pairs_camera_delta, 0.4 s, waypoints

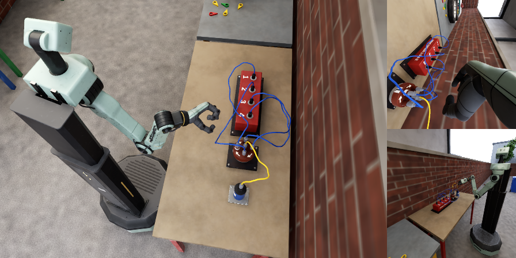R 105 -25 1323, 81 48 34, 36 -86 35, 15, tips 22 33 129, 23 80 131, 8 53 90, -13 48 80. Base. Camera 2345, -6 -48 -88

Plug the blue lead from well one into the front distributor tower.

done
